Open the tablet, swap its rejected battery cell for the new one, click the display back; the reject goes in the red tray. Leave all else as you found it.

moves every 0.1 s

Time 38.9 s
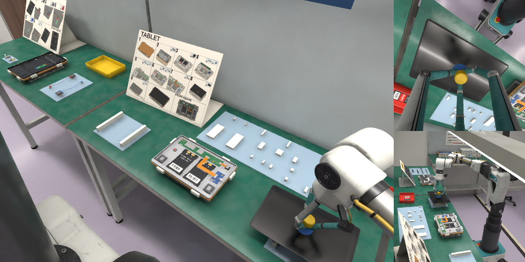C543 R570657335495600506420492560007t500492698i510506697m492507698e597593243

R449487541t501532486e503492557
R447494543t501532486e500495560
R446497543t501532486e496497563
R445498543t501532486e493499563
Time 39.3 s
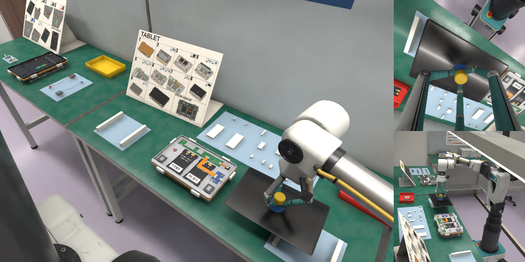C543 R553654349495600506420493560007t500492698i510506697m492507698e597590264

R445499543t501532486e489498563
R446498543501501500500t501532486i448472464e486498561
R446498543t501532486m551476466e482497561
R446498543t501531486e479498559
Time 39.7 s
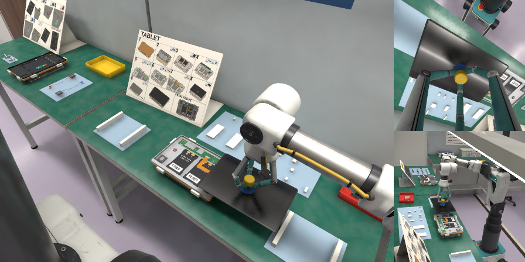C543 R535654363496600506421493560007t500492698i510506697m492507698e592589286

R446498543t502531486e474499560
R446498543t502532486e471497557
R445499542t502532486
R446499543t502532486
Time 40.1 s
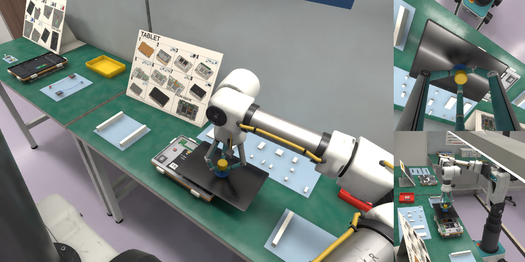C543 R517654378496600506421493561007t500492698i510506697m492507698e582588306

R447502542t502531486
R451507539t502531486m550476466
R462515529t502532485
R475519519t502532485
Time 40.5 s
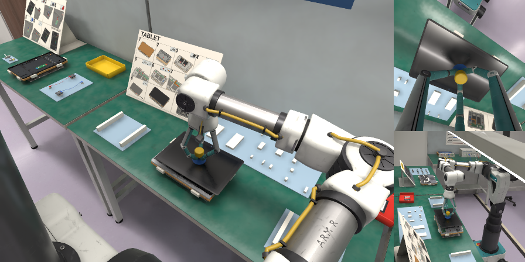C543 R501656391496600506421493561007t500492698i510506697m492507698e570589322

R488515509t502531485
R495508503t502531485
Rt502531486m550475466
Rt502531486
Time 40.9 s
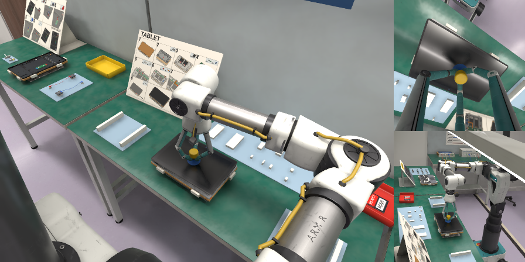C543 R498661393495600506421493561007t500492697i510506697m492507698e568592325

Rt502532486
Rt502532486
Rt502532485i448473464
R498499500500501500500t502532485
R498501500500502500500t502531485
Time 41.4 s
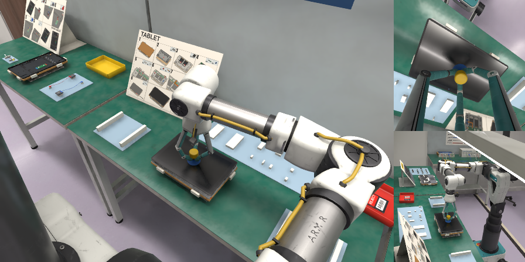C543 R498661393495600507421492561007t500492697i510506697m492507698e568592325

R498503500499503500500t502531486
R498504499t502531486
R498504499t502531486
R499504499t502531486
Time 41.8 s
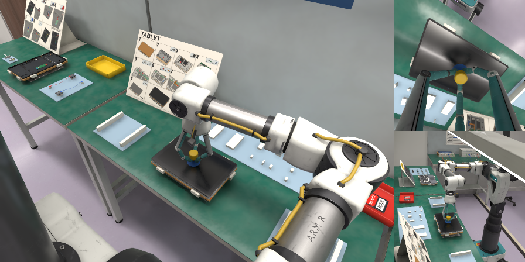C543 R498662393495600506423493563007t500492698i510506697m492507698e567593325

R499504500t502531486
R499505500t502531486
R498506500499500499500t502531486
R496505502495500494500t502531486e485494514
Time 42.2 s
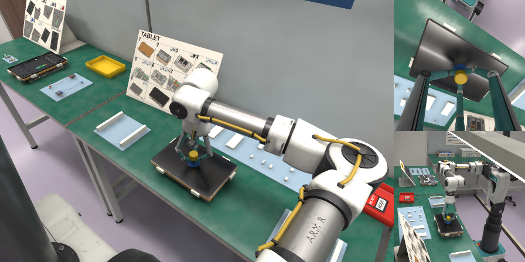C543 R498663393495600506423493563007t500492697i510506697m492507698e567593325

R494503504490500488500t502531486i448473465e469486526
R492502505487500484500t502531486m550474466
R491501505486500483500t502532485
R492501504488500485500t502534484m549475467
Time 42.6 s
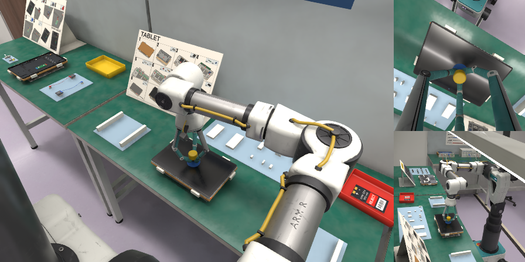C543 R498663394509599495423510563008t500490699i510505697m492506697e556588334

R493501503491500488500t502535483
R495501502493500491500t502536483i448475466m548476468
R496502501495500493500t502536483
R496503501496500494500t502535484e484494508
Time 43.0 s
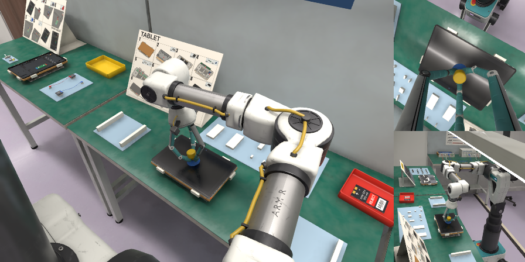C543 R497662394520597486425524561008t500489699i510505697m492505697e547586339

R497503501t502536483e488492506
R497503501498500497500t502536483e489489505
R498503501498500497500t502536483e490490504
Rt502536483e491493504
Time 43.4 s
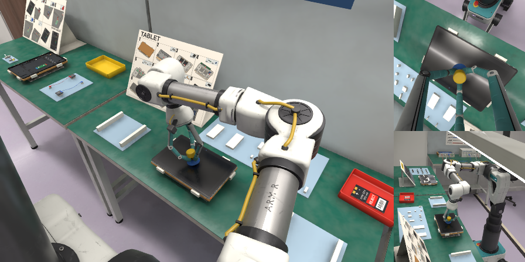C543 R497662394523596484426528561008t500489699i510505697m492505697e544583341

R498503500498500498500t502536483
R498499500t502536483i448476466
R498495500t502536483
R500493499502500502500t502536483
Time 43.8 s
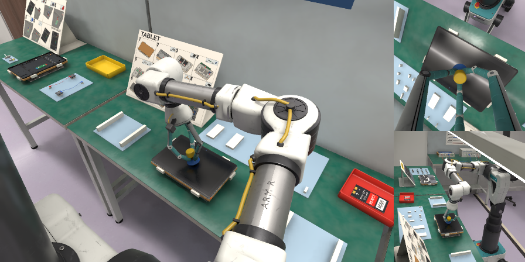C543 R497662394525595483426530560007t500491698i509506697m492506697e542581341

R501492497505500506500t502535483m548475468
R504490495508499511500t502534484
R505490494511499514500t502534484
R506489494512499516500t502534484
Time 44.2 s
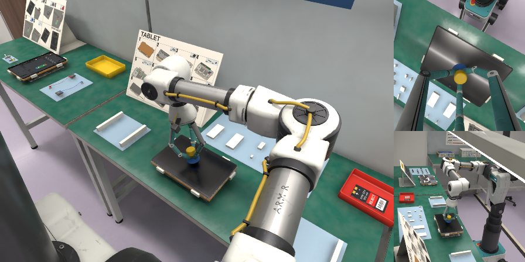C543 R497659394515598490423518561007t500491698i509506697m492506697e551581336

R506489494513499517500t502534484
R505490495511499515500t502534484e540515470
R504492496509499512500t502534484e531516476
Rt502534484
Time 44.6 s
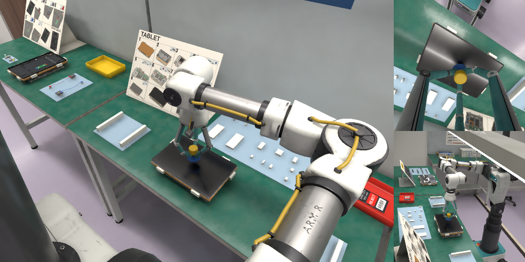C543 R498656393498600503421496562007t500491698i509506697m492506697e565584326

Rt502534483i449474466
Rt502534483
Rt502534483
Rt502534484
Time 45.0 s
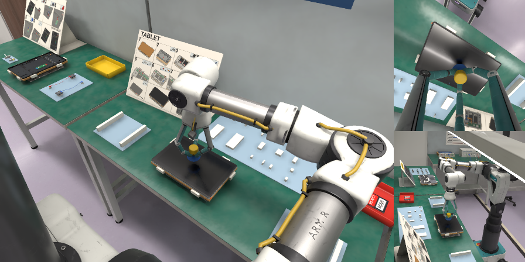C543 R498656393495600505421493561007t500491697i509506697m492506697e567586325

Rt502534484m547475469
R499499499t502534484
R501499498t502534484
R510496495t502534483
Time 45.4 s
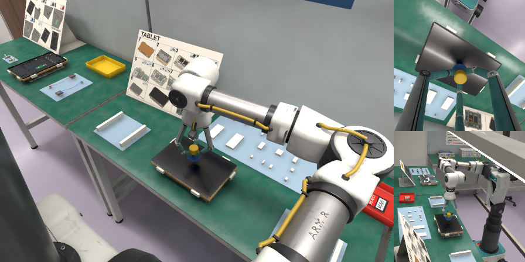C543 R498656393495600505421493561007t500491698i509506697m492506697e567586325

R521494491t502534483
R538493484t502534484
R550495478t502534484
R560497475t502534484e536502454
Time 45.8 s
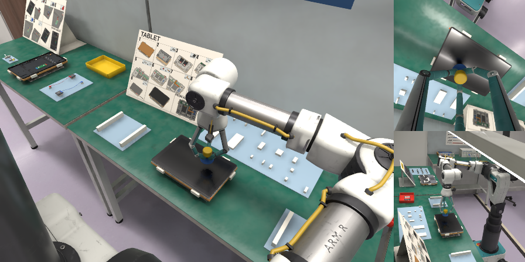C543 R511654388495600506421493561007t500491697i509506697m492506697e574586317

R563499473t502534484e534502452
R564499473t502534484e531502451
R563500473499500500500t502534484e529505450
R563499474t502534484e526504449
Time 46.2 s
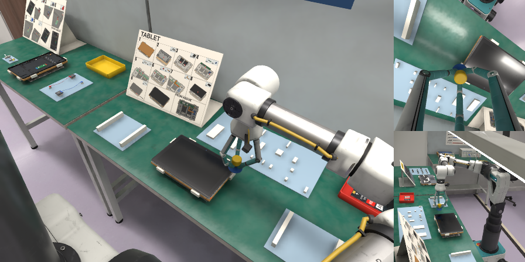C543 R533654379495600505421493561007t500491697i509506697m492506697e586587301

R563499474t502535484
R564499474t502535484
R564499473t502535483
R565499473t502534483
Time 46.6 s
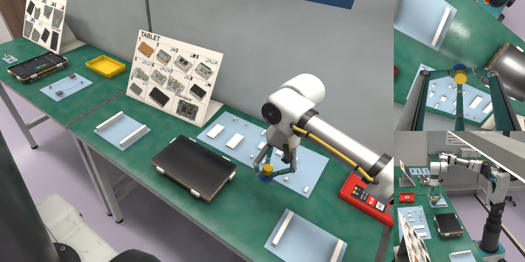C543 R555654371494600505421492561007t500491697i509506697m492506697e593588284

R564499473t502534483e511502456
R564499473t502535483
R563499473t502535483
R564499474t502535483
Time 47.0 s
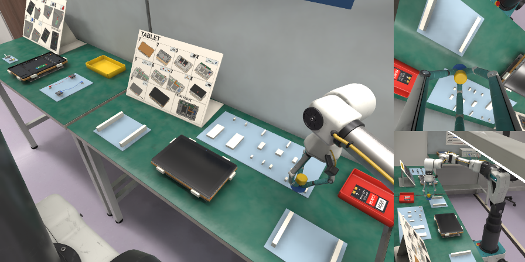C543 R574654363494600505421492561007t500491697i509506697m492506697e596589270

R564499474t502535483
R564499473t502535483e502501471
R563501473t502535483
R561508474t502535483
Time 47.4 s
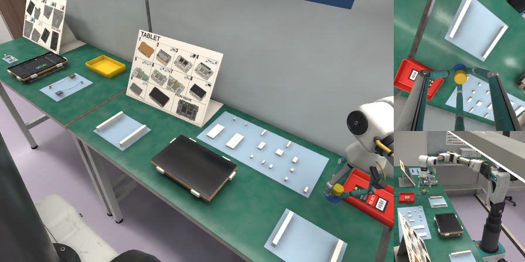C543 R598655354494600505421492561007t500491697i509506697m492506697e597590259

R556519476t502535483
R543536482t502535483
R529548488t502535483
R515549493499499499500t502535483
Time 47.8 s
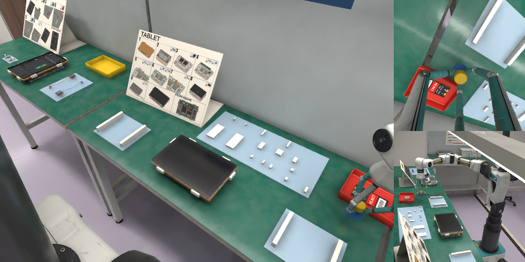C543 R613667348494600505421493561007t500491697i509506697m492506697e597594254

R507541496t502535483e500514499
R502527499t502535483e500508500
R500516499t502535483i450473466
R499508500t502535483
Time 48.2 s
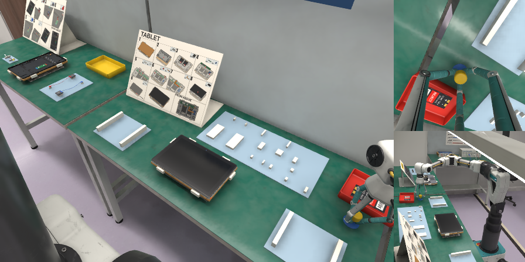C543 R614677347495600504421493560007t500491697i509506697m492506697e598598254

Rt502527488i460479477m537480479
R498502500t501509497i485492495m513493495
Rt500499500i500500501m500500501
Rt500499500i501500500m499500500
Rt500498500i501501500m499501500
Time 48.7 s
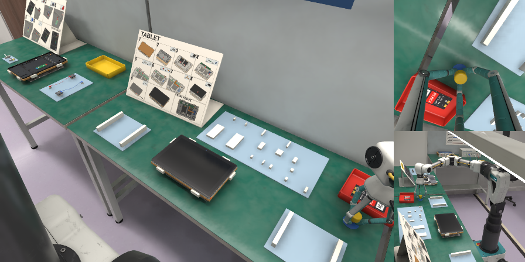C543 R614677348495600504421493561012t500489698i512507698m490507698e598598254

Rt500498500i501501500m499501500
Rt500493501i505503500m495503500
Rt500484502i513507501m487507501
Rt500481501i514508501m487507501
Rt500489501i507504501m492504501
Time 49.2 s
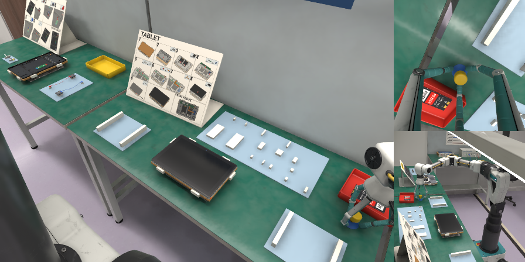C543 R614678348495600504421493561040t500473699i523514699m478513699e598599254

Rt500497501i501500501
Rt500502500
Rt500502500
Rt500502500
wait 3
R499489500t500495500i505503500m495503500
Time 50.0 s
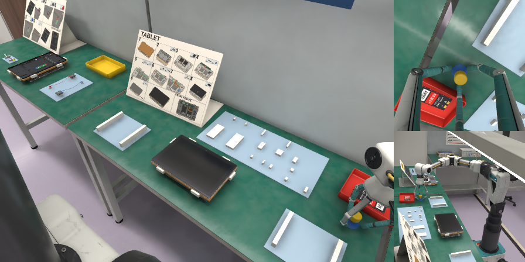C543 R614678347495600504421493561044t500471700i524514700m476514699e598598254

R499479500t500487500i510506500m490505500
R498468499t500487500i511506500m490506500
R498463498t500493500
R496459497500500499500t500499500
